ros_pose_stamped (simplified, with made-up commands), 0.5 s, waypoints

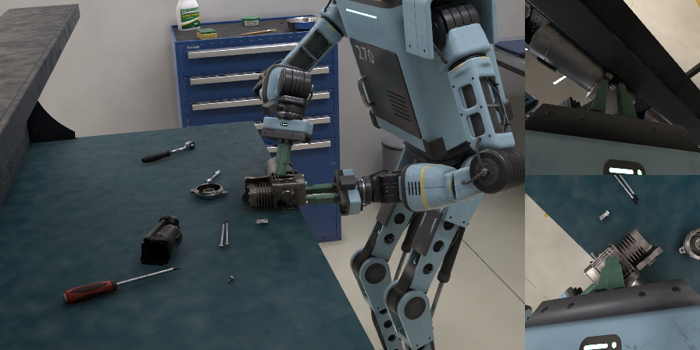R 414 127 91, 32 30 -90, 72 -70 2, 0. L 343 116 11, 97 -24 0, 21 86 -46, 18. Base. Camera 969 1721 697, -29 -89 -34, -95 32 -5
right_pose: {position: {x: 0.4139, y: 0.1268, z: 0.0906}, orientation: {x: -0.896, y: -0.382, z: -0.211, w: 0.077}}
right_gripper: {position: 0.0000}
left_pose: {position: {x: 0.3430, y: 0.1159, z: 0.0109}, orientation: {x: -0.082, y: 0.701, z: -0.248, w: 0.663}}
left_gripper: {position: 0.0178}
base: {forward: 0.0000, left: 0.0000, turn_left: 0.000}

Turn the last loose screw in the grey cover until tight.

right_pose: {position: {x: 0.4132, y: 0.1258, z: 0.0797}, orientation: {x: -0.898, y: -0.383, z: -0.203, w: 0.074}}
left_pose: {position: {x: 0.3441, y: 0.1168, z: 0.0115}, orientation: {x: 0.289, y: 0.650, z: 0.125, w: 0.692}}
left_gripper: {position: 0.0000}
base: {forward: 0.0001, left: 0.0001, turn_left: 0.000}
